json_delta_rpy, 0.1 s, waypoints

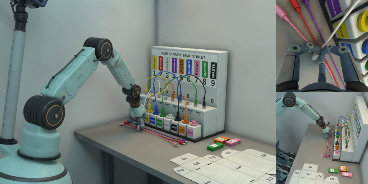R 617 191 26, 42 21 -88, 58 -81 9, 2, tips 0 -14 133, 3 3 132, -9 5 131. Base. Camera -595 -1218 610, 63 75 -21, 76 -65 0

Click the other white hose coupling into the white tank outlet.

{"arm": {"position": {"x": -10.2, "y": -4.2, "z": 39.6}, "rotation": {"roll": 4.6, "pitch": -10.4, "yaw": -7.5}, "grip": 0.00, "thumb": {"thumb_x": 0.0, "thumb_y": 8.1, "thumb_z": -5.4}, "index": {"index_x": -11.1, "index_y": -7.0, "index_z": -9.9}, "middle": {"middle_x": 8.2, "middle_y": -4.6, "middle_z": -5.8}}, "base": {"forward": -0.1, "left": 0.3, "turn_left": 0.0}}
